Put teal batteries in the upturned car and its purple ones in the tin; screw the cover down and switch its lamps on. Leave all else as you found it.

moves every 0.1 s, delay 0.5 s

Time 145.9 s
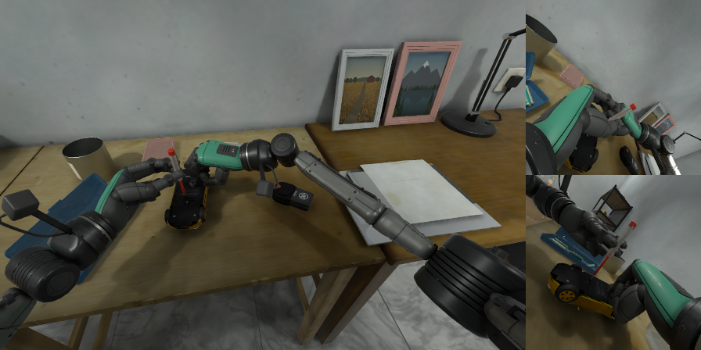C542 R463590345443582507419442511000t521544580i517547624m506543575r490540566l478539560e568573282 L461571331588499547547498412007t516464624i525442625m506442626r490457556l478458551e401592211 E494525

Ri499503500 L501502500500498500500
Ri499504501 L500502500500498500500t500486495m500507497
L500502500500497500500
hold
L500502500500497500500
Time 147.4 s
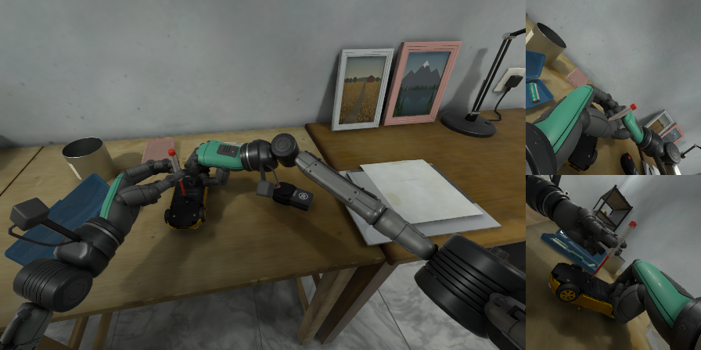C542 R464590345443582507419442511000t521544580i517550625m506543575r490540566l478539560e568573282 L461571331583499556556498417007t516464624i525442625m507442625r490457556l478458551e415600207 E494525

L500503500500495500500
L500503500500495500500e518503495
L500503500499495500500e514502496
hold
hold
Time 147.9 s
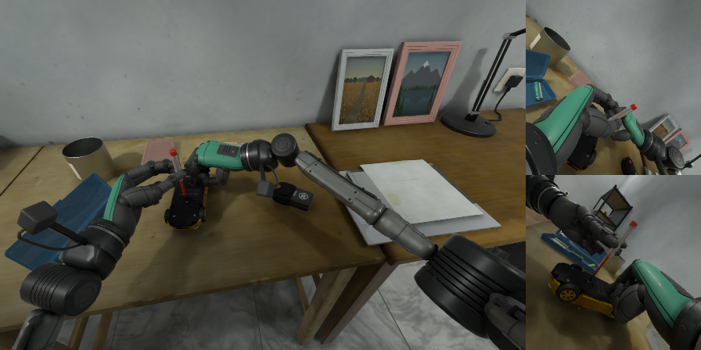C542 R464590345443582507419442511000t521544580i517550625m506543575r490540566l478539560e568573282 L462571331578499562562499422006t516464624i525442625m507442625r490457556l478458551e423603205 E494525

L500503501500499500500
hold
Ri499503500
L499502500
Ri499504500
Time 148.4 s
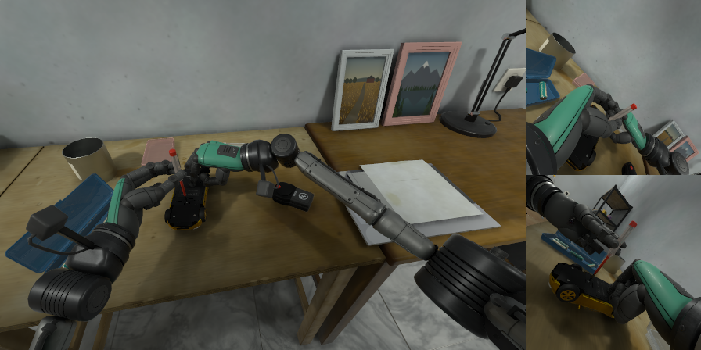C542 R464590345443582507419442511000t521544580i517550625m506543575r490540566l478539560e568573282 L461571331574499567567498426006t517464624i525442625m507442626r490457556l478458551e431604203 E494525

hold
Ri499505501 L500501501500501500500
L500499501500502500500
L499498501500504500500
L498498501500507500500
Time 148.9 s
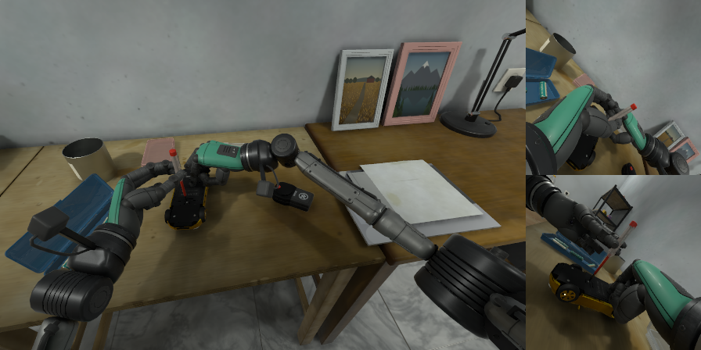C542 R464590345443582507419442511000t521544580i517549625m506543575r490540566l478539560e568573282 L461571331573499568568498427006t517464624i525442625m507442626r490457556l478458551e432604203 E494525

Ri499505501 L498498502500509500500
L498498502500509500500
L499498501500509500500
L498498501500509500500
Ri499506501 L498498501500507500500
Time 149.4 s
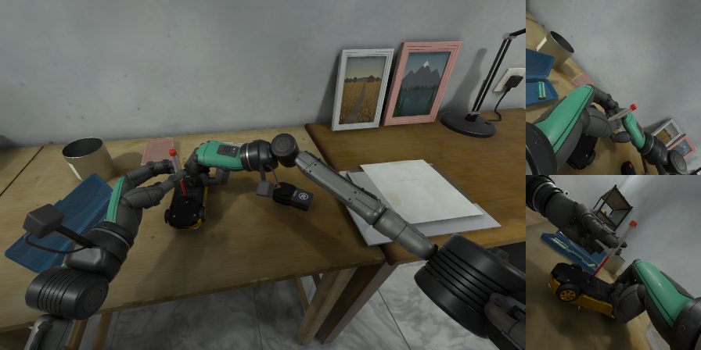C542 R464590345443582507419442511000t521544580i517549625m506543575r490540566l478539560e568573282 L462570331576499565565498424006t516464624i525442625m507442626r490457556l478458551e428604204 E494525

hold
hold
hold
L499501501499500500500
L499502501498500500500
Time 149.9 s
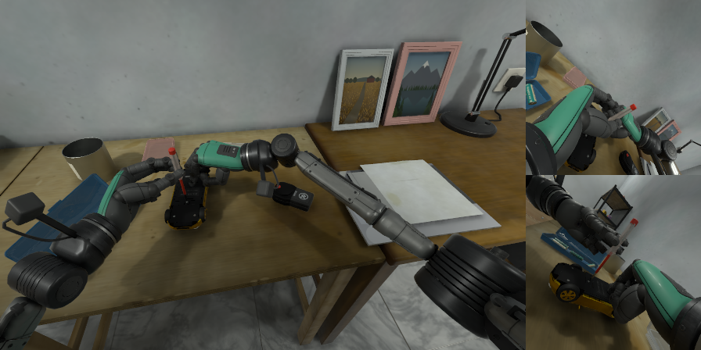C542 R464590345443582507419442511000t521544580i517550625m506543575r490540566l478539560e568573282 L461569331585499552552498415006t516464624i525442625m507442626r490457556l478458551e410597208 E494525

L499503502497500500500
Ri499504501 L500502501498499499500
L500501501
Ri499503500
Ri500501500
hold
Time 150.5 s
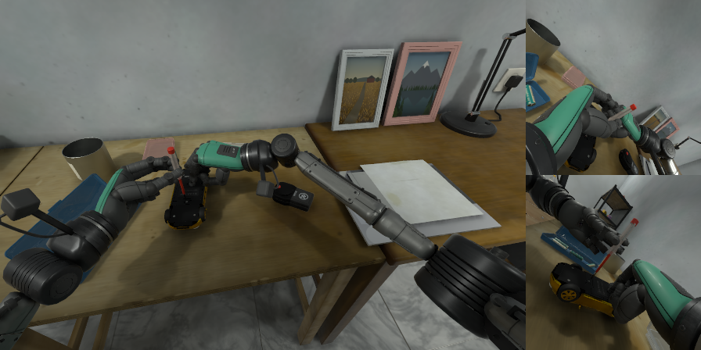C542 R464590345443582507419442511000t521544580i517551625m506543575r490540566l478539560e568573282 L461570331586499551551497414006t516464624i525442625m507442626r490457556l478458551e406595209 E494525

hold
R500504500 L499501500i498507498
R500505500
hold
hold
Ri499501500 L500500502
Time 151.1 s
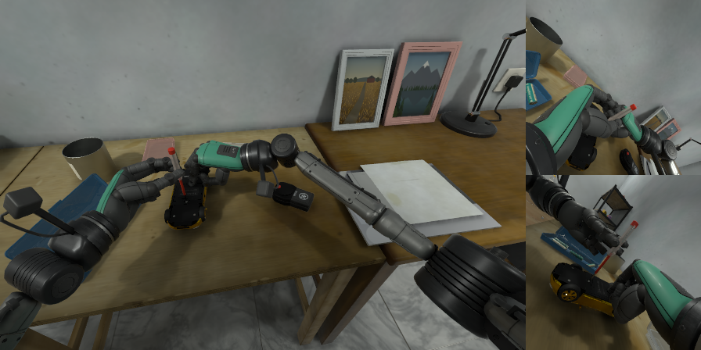C542 R464590345443582507419442511000t521544580i517551625m506543575r490540566l478539560e568573282 L461570331586500552551495414006t516464624i525442625m507442626r490457556l478458551e407596209 E494525

L501500502
L501500502
hold
hold
L500500500499500500500t501486495m498508496
Ri500500499
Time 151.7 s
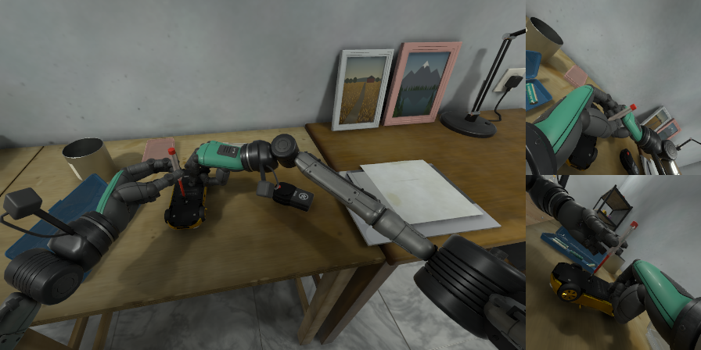C542 R464591345443582507419442511000t521544580i517551625m506543575r490540566l478539560e568573282 L461570331586500552551495414006t516464624i524442626m507442626r490457556l478458551e407596210 E494525

hold
hold
L500500503
L500500504
hold
